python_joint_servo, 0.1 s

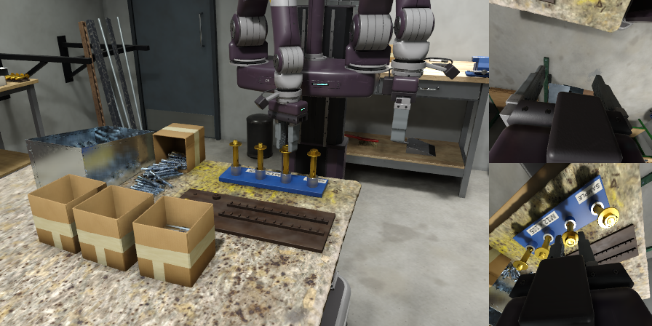R joints -38 30 26 104 0 19 -121, 345 30 125, 1 1 -100, 36 93 1, 29. L joints 20 17 21 110 0 32 -109, 388 305 214, 0 0 -100, -100 0 0, 94. Torso joints 903. Base. Camera 1328 311 509, -85 -35 -39, -37 93 -2
right.servo_j([-0.655, 0.531, 0.456, 1.814, 0.001, 0.330, -2.118])
right.gripper.move(0.029)
left.servo_j([0.341, 0.303, 0.372, 1.912, 0.004, 0.552, -1.910])
left.gripper.move(0.094)
torso.move(0.903)
base.move(0.000, 0.000, 0.000)

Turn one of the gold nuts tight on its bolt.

right.servo_j([-0.654, 0.531, 0.456, 1.811, 0.005, 0.334, -2.307])
right.gripper.move(0.013)
